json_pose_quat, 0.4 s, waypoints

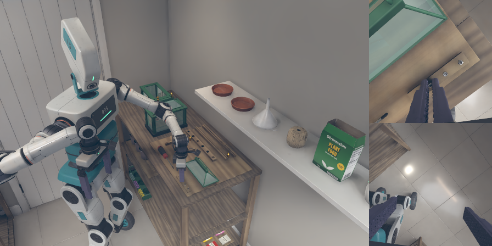R 320 -349 342, 0 0 -100, 0 -100 0, 128. L 515 65 32, 1 0 -100, 29 -96 0, 8. Base. Camera 888 -999 1159, -26 79 -56, 95 32 0
{"right": {"position": [0.320, -0.349, 0.342], "rotation": [0.000, 1.000, 0.000, 0.000], "gripper": 0.128}, "left": {"position": [0.515, 0.065, 0.032], "rotation": [0.000, 0.989, 0.146, 0.004], "gripper": 0.008}, "base": [0.000, 0.000, 0.000]}

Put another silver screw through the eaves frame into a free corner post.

{"left": {"position": [0.515, 0.066, 0.047], "gripper": 0.000}}
